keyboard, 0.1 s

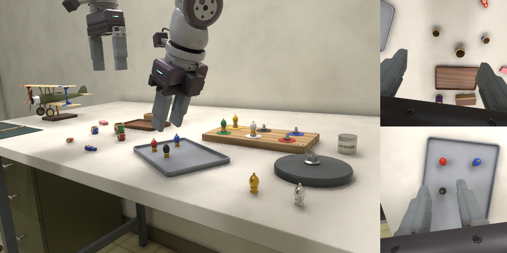R -49 110 565, -30 90 31, 70 -1 72, 36. L -198 -1 737, 0 100 0, -71 0 71, 94. Camera 188, -1 21 98, 100 4 0

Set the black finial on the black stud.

R> f7 q1 j1
